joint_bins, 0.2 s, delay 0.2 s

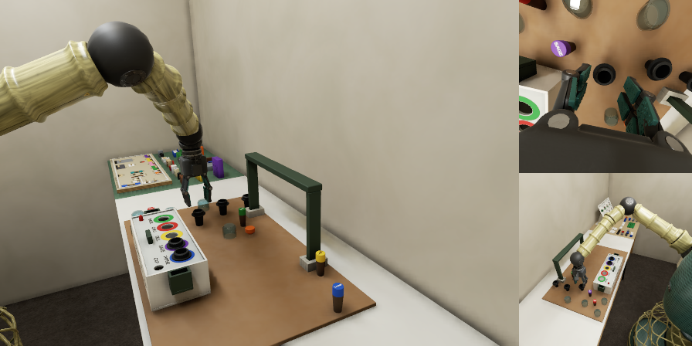R joints 114 17 52 94 -67 -61 -23, 768 14 110, 1 -1 -100, 100 -6 1, 58. Torso joints 654. Base. Camera 435 -1068 538, 45 84 -30, 87 -48 -5

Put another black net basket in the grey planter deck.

125 126 125 128 126 133 130 131 128 128 128 128
